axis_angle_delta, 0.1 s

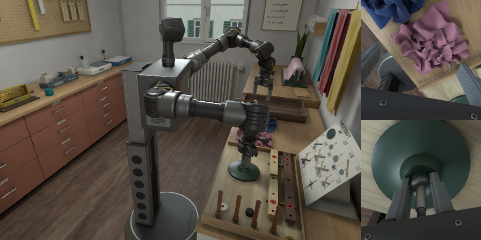R 468 -94 66, 0 0 -100, 45 -89 0, 26. L 551 350 271, 0 0 -100, 61 -79 0, 110. Base. Camera 353 -1089 789, -19 87 -45, 98 22 0

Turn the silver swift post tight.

right position: -0.1 0.0 0.1; rotation: 0.00 0.00 -1.00 8.5; gripper: 0.0
left position: 0.0 0.0 0.1
base: 0.0 0.0 0.0
